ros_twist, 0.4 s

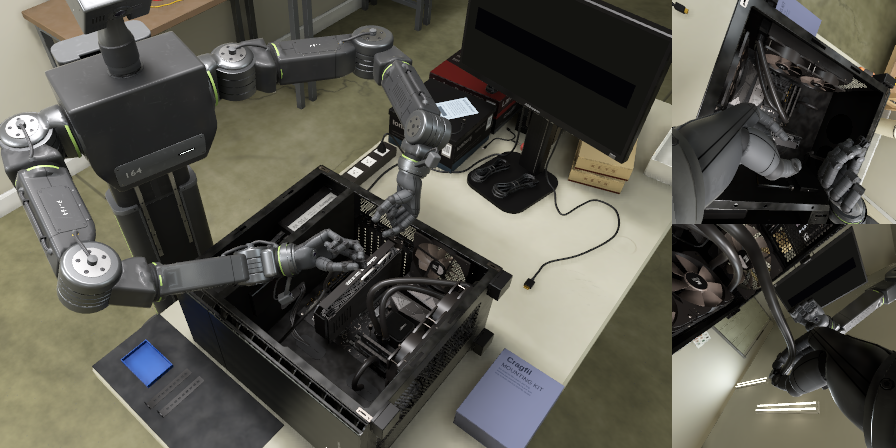R 547 197 343, 91 33 26, -35 94 3, 5, tips 12 30 104, 20 47 105, 5 48 105, -9 36 47, -18 36 43. L 494 297 335, 0 -94 -34, -35 -32 88, 18, tips 13 -18 104, 13 -61 105, 6 -37 62, -9 -34 55, -18 -33 50. Base. Camera 1099 -192 1169, -58 36 -73, 55 83 -2

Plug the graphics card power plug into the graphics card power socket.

right_twist: {linear: {x: 0.000, y: -0.007, z: -0.010}, angular: {x: 0.30, y: 0.60, z: -0.13}}
right_gripper: {position: 0.000}
right_thumb: {thumb_x: 0.000, thumb_y: 0.000, thumb_z: 0.000}
right_index: {index_x: 0.000, index_y: 0.000, index_z: 0.000}
right_middle: {middle_x: 0.000, middle_y: 0.000, middle_z: 0.000}
right_ring: {ring_x: 0.000, ring_y: 0.000, ring_z: 0.000}
right_little: {little_x: 0.000, little_y: 0.000, little_z: 0.000}
left_twist: {linear: {x: -0.083, y: -0.023, z: -0.030}, angular: {x: -0.07, y: 0.02, z: 0.18}}
left_gripper: {position: 0.018}
left_thumb: {thumb_x: 0.000, thumb_y: 0.000, thumb_z: 0.000}
left_index: {index_x: 0.000, index_y: 0.000, index_z: 0.000}
left_middle: {middle_x: 0.000, middle_y: 0.000, middle_z: 0.000}
left_ring: {ring_x: 0.000, ring_y: 0.000, ring_z: 0.000}
left_little: {little_x: 0.000, little_y: 0.000, little_z: 0.000}
cmd_vel: {linear: {x: 0.000, y: 0.000}, angular: {z: 0.000}}
